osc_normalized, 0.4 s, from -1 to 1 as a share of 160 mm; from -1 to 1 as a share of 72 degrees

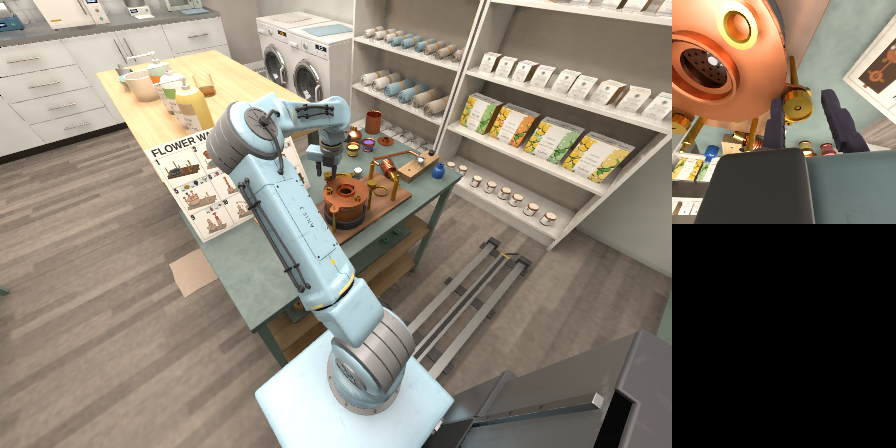R 510 -282 137, 0 1 -100, 84 55 1, 37. Base. Camera 0 134 642, 51 -43 -75, -65 -76 0

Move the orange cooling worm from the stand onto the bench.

[-0.019, -0.071, 0.154, -0.004, -0.006, 0.013, -0.76, 0.000, 0.000, 0.000]
